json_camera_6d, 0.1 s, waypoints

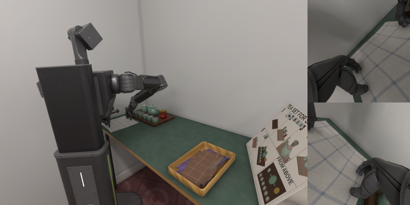R -223 145 1291, 6 96 28, -63 -18 76, 40, tips 12 13 104, 20 66 105, 5 66 105, -9 34 55, -18 33 50. L -377 188 1170, 5 96 27, 60 19 -78, 40, tips 13 -13 105, 20 -66 105, 5 -66 105, -8 -34 55, -18 -33 50. Base. Camera 483, -6 -96 -27
{"right": {"position": [-0.223, 0.145, 1.291], "rotation": [-0.778, 0.220, -0.589, -0.626, -0.181, 0.759], "gripper": 0.040, "thumb": [0.012, 0.013, 0.104], "index": [0.020, 0.066, 0.105], "middle": [0.005, 0.066, 0.105], "ring": [-0.009, 0.034, 0.055], "little": [-0.018, 0.033, 0.050]}, "left": {"position": [-0.377, 0.188, 1.170], "rotation": [0.799, -0.205, 0.565, 0.599, 0.188, -0.778], "gripper": 0.040, "thumb": [0.013, -0.013, 0.105], "index": [0.020, -0.066, 0.105], "middle": [0.005, -0.066, 0.105], "ring": [-0.008, -0.034, 0.055], "little": [-0.018, -0.033, 0.050]}, "base": [0.000, 0.000, 0.000]}

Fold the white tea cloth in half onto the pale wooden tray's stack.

{"right": {"position": [-0.222, 0.148, 1.293], "rotation": [-0.774, 0.213, -0.597, -0.632, -0.185, 0.753], "gripper": 0.021, "thumb": [0.013, 0.018, 0.104], "index": [0.020, 0.061, 0.105], "middle": [0.005, 0.061, 0.105], "ring": [-0.009, 0.034, 0.054], "little": [-0.018, 0.033, 0.050]}, "left": {"position": [-0.378, 0.190, 1.171], "rotation": [0.790, -0.209, 0.576, 0.610, 0.187, -0.770], "gripper": 0.021, "thumb": [0.012, -0.018, 0.105], "index": [0.020, -0.061, 0.105], "middle": [0.005, -0.060, 0.105], "ring": [-0.008, -0.034, 0.055], "little": [-0.018, -0.033, 0.048]}, "base": [0.000, 0.000, -0.001]}
